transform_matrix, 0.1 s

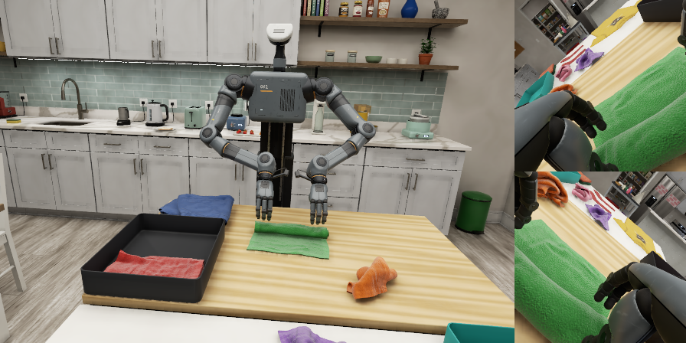R 532 -12 859, 5 -1 -100, 100 1 5, 48, tips 17 15 124, 26 79 125, 6 79 124, -15 79 121. L 545 178 861, 7 1 -100, -100 0 -7, 47, tips 17 -15 124, 26 -79 125, 6 -79 125, -15 -79 121. Base. Camera 1736 33 1388, -96 -7 -28, -8 100 3
right matrix: -0.009 0.999 0.048 0.532 1.000 0.009 -0.006 -0.012 -0.007 0.048 -0.999 0.859; gripper: 0.048; thumb: 0.017 0.015 0.124; index: 0.026 0.079 0.125; middle: 0.006 0.079 0.124; ring: -0.015 0.079 0.121
left matrix: 0.006 -0.998 0.066 0.545 -1.000 -0.005 0.014 0.178 -0.014 -0.066 -0.998 0.861; gripper: 0.047; thumb: 0.017 -0.015 0.124; index: 0.026 -0.079 0.125; middle: 0.006 -0.079 0.125; ring: -0.015 -0.079 0.121
base: 0.000 0.000 0.000

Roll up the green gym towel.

right matrix: -0.009 0.995 0.098 0.519 1.000 0.009 -0.003 -0.011 -0.003 0.098 -0.995 0.860
left matrix: 0.007 -0.993 0.122 0.533 -1.000 -0.005 0.011 0.178 -0.010 -0.122 -0.993 0.861; ring: -0.015 -0.080 0.121
